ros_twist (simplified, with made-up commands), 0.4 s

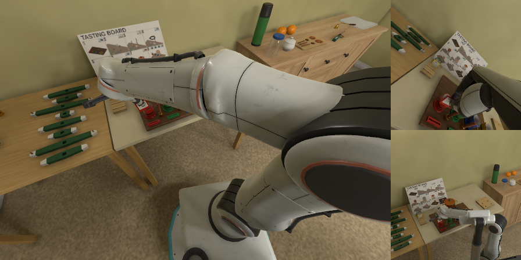R 513 291 158, 19 -11 -98, 96 22 16, 0, tips 22 57 176, 24 76 178, 9 64 90, -14 60 80, -31 59 72. Base. Camera 11 145 614, 57 -10 -82, -17 -99 0

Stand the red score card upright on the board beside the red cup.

twist: {linear: {x: -0.045, y: -0.047, z: -0.117}, angular: {x: -0.03, y: -0.02, z: 0.01}}
gripper: {position: 0.000}
thumb: {thumb_x: 0.000, thumb_y: 0.000, thumb_z: 0.000}
index: {index_x: 0.000, index_y: 0.000, index_z: 0.000}
middle: {middle_x: 0.000, middle_y: 0.000, middle_z: 0.000}
ring: {ring_x: 0.000, ring_y: 0.000, ring_z: 0.000}
little: {little_x: 0.000, little_y: 0.000, little_z: 0.000}
cmd_vel: {linear: {x: 0.000, y: 0.000}, angular: {z: 0.000}}
